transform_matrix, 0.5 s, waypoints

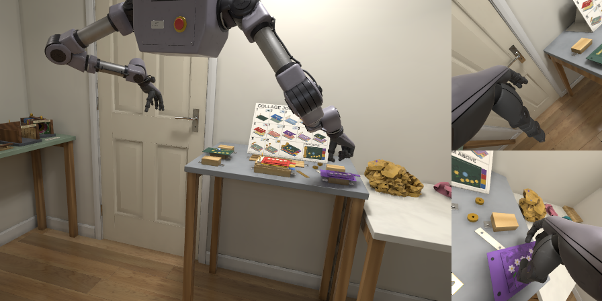R 372 -550 82, 0 0 -100, 81 -59 0, 21, tips 15 22 109, 23 71 110, 5 44 74, -11 40 66, -27 38 60. L 291 342 216, 0 0 -100, -100 0 0, 96, tips 15 12 123, 26 -105 124, 5 -106 125, -16 -106 122, -40 -102 103. Base. Camera -929 -612 400, 89 40 -24, 42 -90 7
right matrix: 0.593 0.805 -0.003 0.372 0.805 -0.593 -0.005 -0.550 -0.006 0.000 -1.000 0.082; gripper: 0.021; thumb: 0.015 0.022 0.109; index: 0.023 0.071 0.110; middle: 0.005 0.044 0.074; ring: -0.011 0.040 0.066; little: -0.027 0.038 0.060
left matrix: 0.000 -1.000 0.000 0.291 -1.000 0.000 -0.001 0.342 0.001 0.000 -1.000 0.216; gripper: 0.096; thumb: 0.015 0.012 0.123; index: 0.026 -0.105 0.124; middle: 0.005 -0.106 0.125; ring: -0.016 -0.106 0.122; little: -0.040 -0.102 0.103
base: 0.000 0.000 0.000

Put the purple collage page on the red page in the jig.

right matrix: 0.024 1.000 0.004 0.403 1.000 -0.024 -0.003 -0.627 -0.003 0.004 -1.000 0.060; ring: -0.012 0.040 0.065
left matrix: 0.000 -1.000 0.001 0.291 -1.000 0.000 0.000 0.342 0.000 -0.001 -1.000 0.216
